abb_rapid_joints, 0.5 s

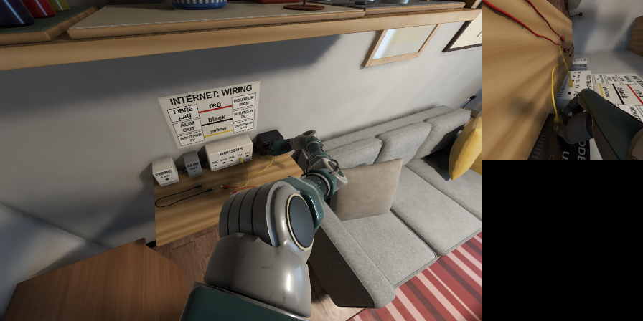R joints -43 44 68 38 119 -80 -159, 75 -737 52, 52 -48 -71, 73 68 7, 1, tips 17 36 124, 15 59 127, 7 45 63, -10 43 55, -22 42 51. Torso joints 830. Base. Head -75 48. Camera 68 -82 690, 17 -64 -74, -97 -26 0
MoveAbsJ [-43.1,43.8,68.1,38.3,119.0,-80.1,-158.9], vmax, fine, tool0;
g_MoveTo 1.3;
Set_thumb [17.4,35.7,124.4];
Set_index [15.4,59.4,126.9];
Set_middle [6.7,44.7,62.8];
Set_ring [-9.7,42.8,55.4];
Set_little [-22.0,41.7,50.8];
Set_torso [830.1];
Set_base [0.0,0.0,0.0];
Set_head [-75.0,47.9];

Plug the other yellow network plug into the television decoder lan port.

MoveAbsJ [-44.4,41.7,68.9,41.6,119.0,-79.5,-158.0], vmax, fine, tool0;
g_MoveTo 0.0;
Set_thumb [18.3,57.7,116.4];
Set_index [20.7,34.0,116.8];
Set_ring [-9.8,43.0,55.1];
Set_little [-21.6,41.7,50.9];
Set_base [0.1,-0.2,0.0];
